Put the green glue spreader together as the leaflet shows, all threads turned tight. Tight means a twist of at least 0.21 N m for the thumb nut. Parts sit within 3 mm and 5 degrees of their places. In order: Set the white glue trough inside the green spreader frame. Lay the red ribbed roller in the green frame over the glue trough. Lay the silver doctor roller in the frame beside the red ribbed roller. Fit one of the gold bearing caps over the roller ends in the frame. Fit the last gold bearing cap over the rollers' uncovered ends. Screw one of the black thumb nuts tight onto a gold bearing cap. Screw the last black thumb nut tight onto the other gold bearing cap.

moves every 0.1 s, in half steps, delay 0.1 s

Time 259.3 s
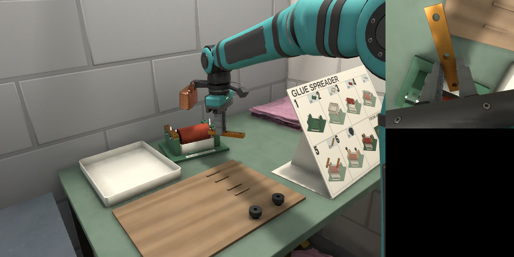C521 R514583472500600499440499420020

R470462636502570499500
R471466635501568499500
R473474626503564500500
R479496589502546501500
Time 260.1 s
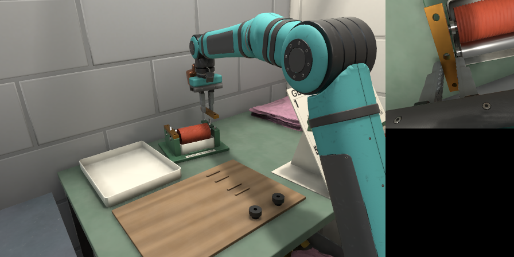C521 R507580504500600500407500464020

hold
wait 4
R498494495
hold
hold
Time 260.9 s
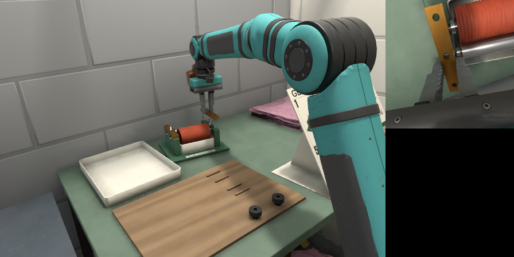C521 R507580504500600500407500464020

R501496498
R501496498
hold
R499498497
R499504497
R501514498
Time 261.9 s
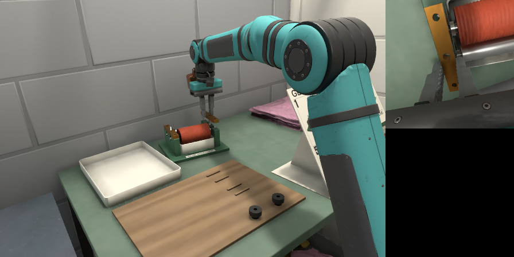C521 R507586504500600500407500464020

R499524497
R501518498
R501512498
hold
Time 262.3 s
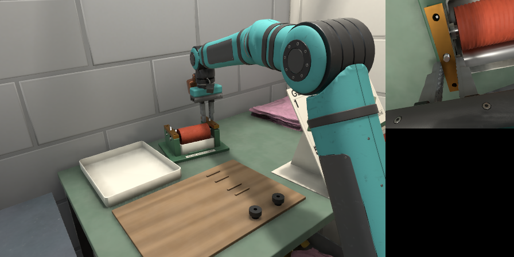C521 R507590504500600500407500464020

hold
R499498497
hold
hold
R499500497501500498511
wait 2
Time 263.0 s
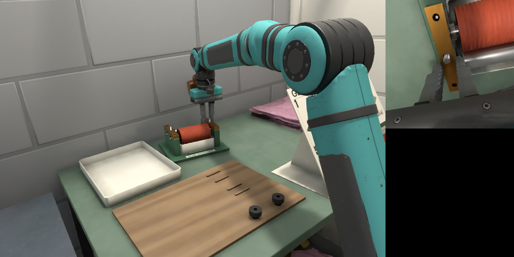C521 R507591504500600500407500464031

hold
R501486496
R501468496
R503450475502492501515
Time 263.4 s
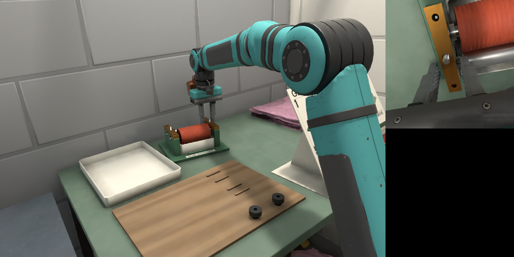C521 R507589504500600500407500464031

R508442436500476500500
R513450393500460500500
R517474361500448500500
R518498346500440500500
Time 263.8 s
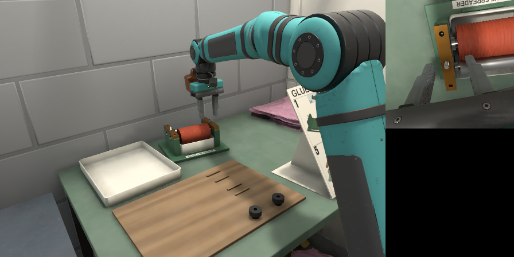C521 R509581488500600501416501445046

R520510338499436502500
R527512339499436502500
R534512342499436501500
R543512344500436500500
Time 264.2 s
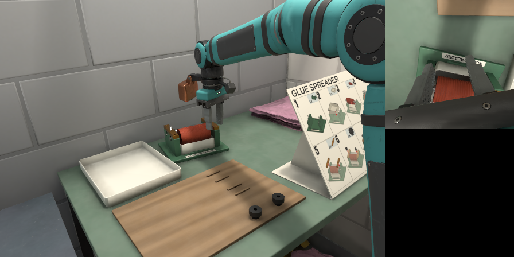C521 R513583463500600501441500419046

R552512346500436500500
R561512349499436498500
R568512352497436499500
R574514357498436501500
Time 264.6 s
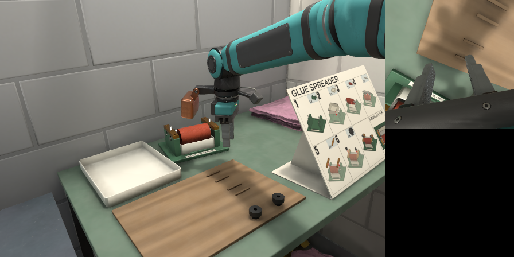C521 R522586435500600501478501402046

R581512360498438500500
R585514364498438500500
R584518369498440500500
R567526392498450500500
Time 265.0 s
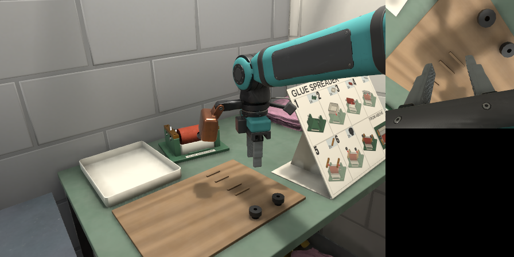C521 R537589410500600500518500402046

R543532430500470500500
R520530469498486499500
R507518492
hold
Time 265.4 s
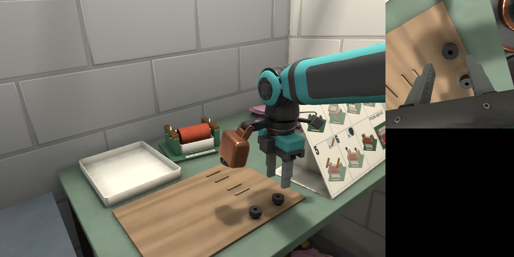C521 R544595398499600500536500407046

hold
hold
R501498498
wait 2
R503500499
hold
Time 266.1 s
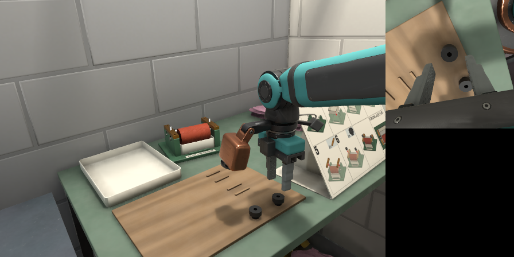C521 R544595398500600499536500407046

hold
hold
R501514498
R501530498
R501548498
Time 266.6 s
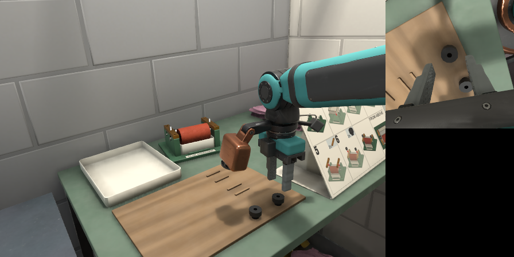C521 R544598398500600499536500407046

R501552498
R501546498
R501532498
R503516499
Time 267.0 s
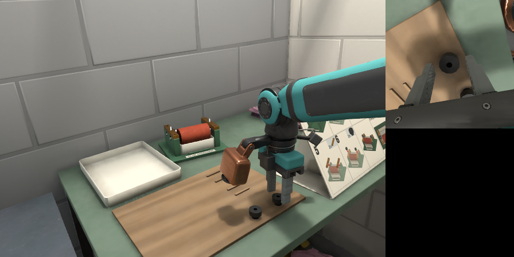C521 R544606399500600499536499407046

hold
hold
hold
R501498498503500499460
R501498498503500499460
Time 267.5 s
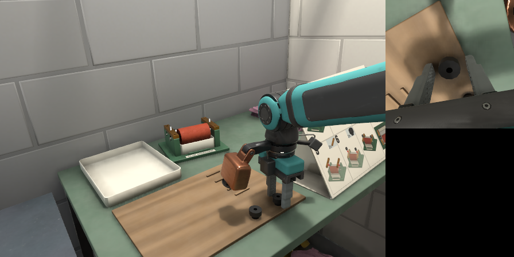C521 R544607399500600500536500407045

R501498498500500500460
R500498500500500500472
hold
hold
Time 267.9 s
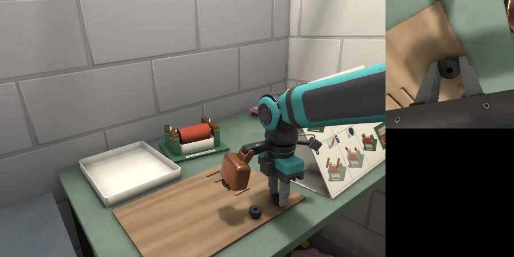C521 R544607399500600500536500407028

hold
hold
R501480498
R496460505500496500500
R471444536500482500500
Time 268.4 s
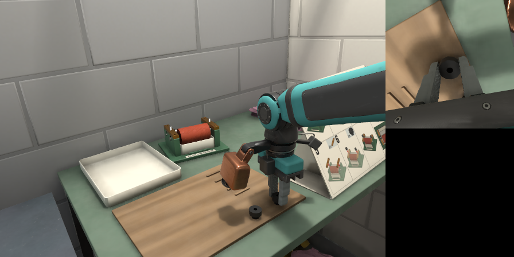C521 R543603399500600500538500407028

R442442570500464500500
R417448601500450500500
R408456615499442502500
R403462618499440502500
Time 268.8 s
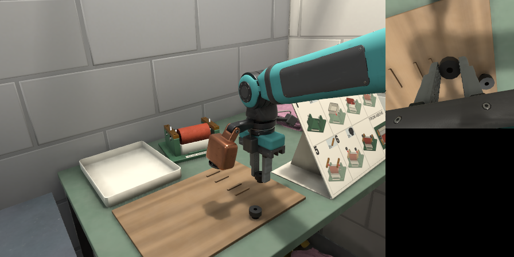C521 R529594417500600500564500423028

R402464619500438500500
R401462618501438501500
R402462619501438501500
R402462620501440502500
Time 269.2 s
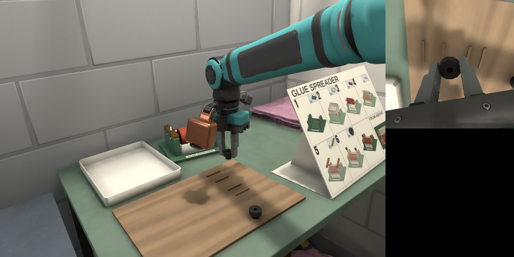C521 R511587439500600499589500454028

R402464622500440500500
R403462620502440499500
R402462619502440499500
R403462618502440501500
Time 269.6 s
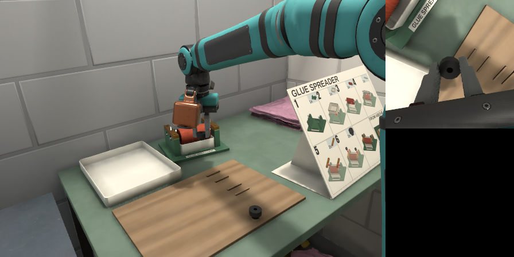C521 R495582459501600500599499486028

R402464619500438502500
R404466617500440502500
R408472610502444500500
R436494579502460500500
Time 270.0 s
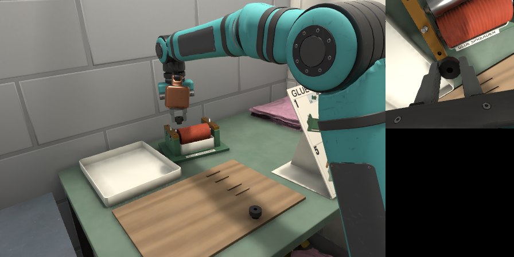C521 R476576482500600499596500527028

R465516543502476500500
R489518515
R497508501
hold
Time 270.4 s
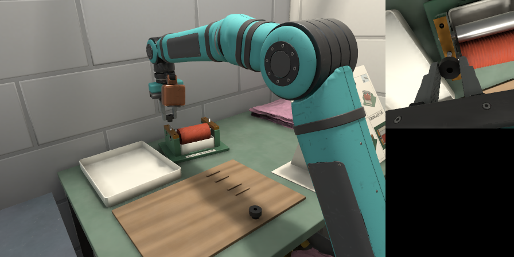C521 R473579486500600500594500534028

hold
hold
R501508498
R501518498
R501528498
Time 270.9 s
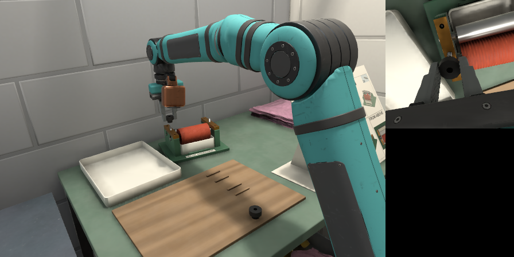C521 R473581486500600500594500533028

R501528498
R501522498
R501516498500508500500
R501506498500546500500
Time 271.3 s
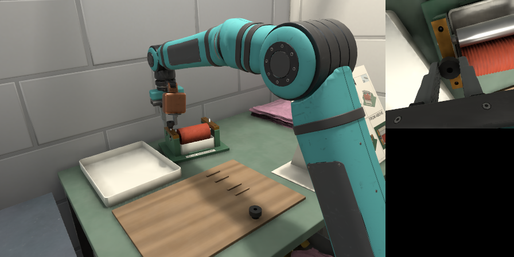C521 R473585486500600500595500530027

R501502498500590500500
R501502498500622500500
R500502498500632500500
R500502498500634500500
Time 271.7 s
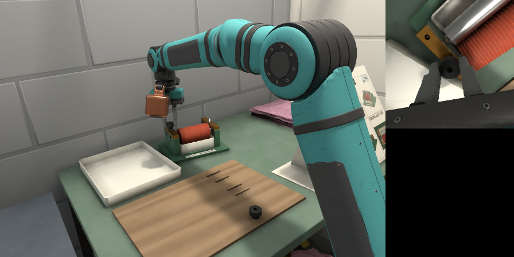C521 R473585486500600500591500459027

R501502497500634500500
R501502497500634500500
R500502497500634500500
R501502498500632500500
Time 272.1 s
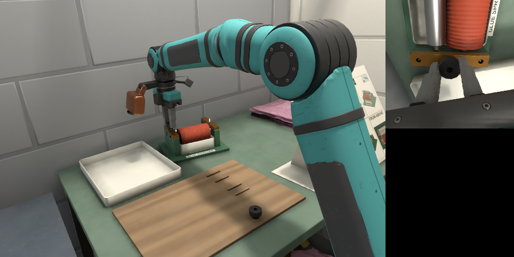C521 R473585486500600500530500405027

R501502498500632500500
R500502498500634500500
R500502498500634500500
R502502498500634500500
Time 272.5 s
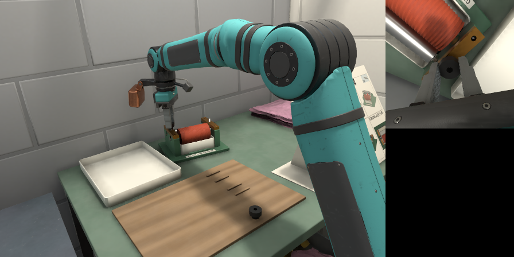C521 R473585486500600500450500414027

R501502497500634500500
R500502497500634500500
R500502497500634500500
R501502498500634500500
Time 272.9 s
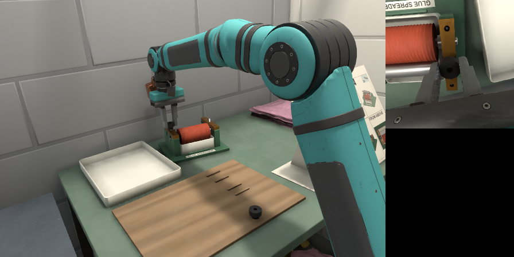C521 R473585486500600500405500469027

R501502498500634500500
R500502498500634500500
R500502498500634500500
R501502497500632500500
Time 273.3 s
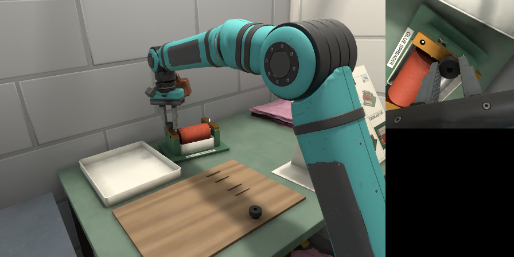C521 R473585486500600500419500559027

R501502497500632500500
R500502497500634500500
R500502497498634499500
R501502498498634499500
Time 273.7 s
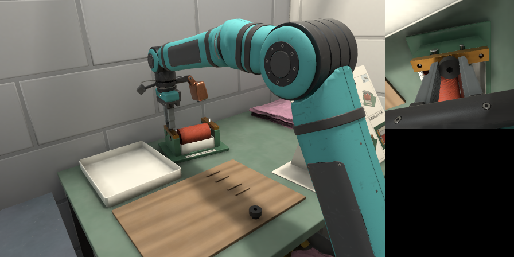C521 R473585486500600500490500599027

R500502498500634500500
R500502498500634500500
R500502498498626500500
R501502497498586501500
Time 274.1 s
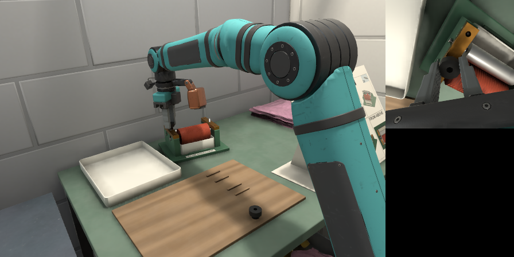C521 R473586486500600500564500576027

R500502497500542500500
hold
hold
hold
